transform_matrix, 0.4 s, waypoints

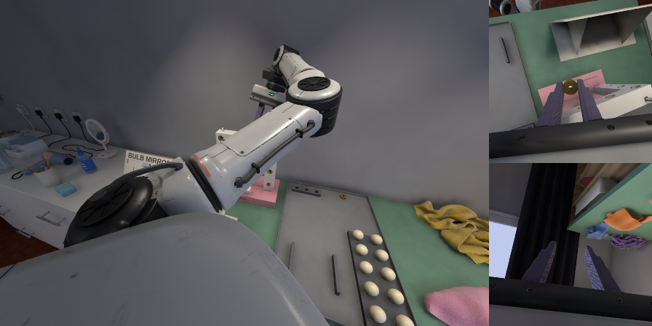R 527 -310 234, 78 -38 -50, 44 90 0, 56. L 376 557 312, -38 -4 -92, -61 77 21, 26. Base. Head 65 33. Camera 108 81 567, 35 76 -55, 91 -42 0
right matrix: -0.452 0.436 0.778 0.527 0.216 0.900 -0.379 -0.310 -0.865 -0.004 -0.501 0.234; gripper: 0.056
left matrix: -0.699 -0.607 -0.378 0.376 -0.642 0.766 -0.044 0.557 0.316 0.212 -0.925 0.312; gripper: 0.026
base: 0.000 0.000 0.000
head: 1.135 0.577

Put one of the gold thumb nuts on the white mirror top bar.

right matrix: -0.452 0.437 0.778 0.527 0.216 0.900 -0.380 -0.310 -0.865 -0.004 -0.501 0.234
left matrix: -0.679 -0.717 -0.159 0.313 -0.725 0.689 -0.010 0.674 0.116 0.109 -0.987 0.349; gripper: 0.000
head: 1.133 0.577
